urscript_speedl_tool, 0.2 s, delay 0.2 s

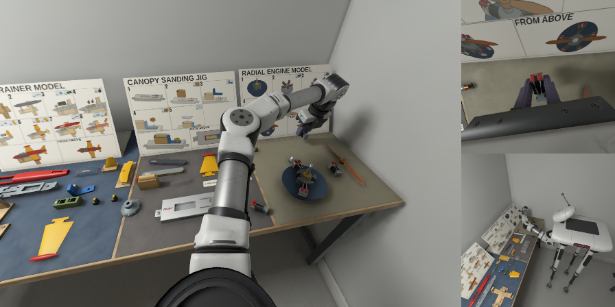R 302 433 598, -9 96 27, 95 0 32, 24. Base. Head -11 43. Camera 497, 0 68 73, 100 0 0

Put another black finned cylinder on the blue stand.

speedl(in_tool([-0.163, -0.015, -0.080, -0.39, 0.03, 1.23]), a=5)
rq_move(255)
set_base([0.000, 0.000, 0.00])
set_head([0.00, 0.00])
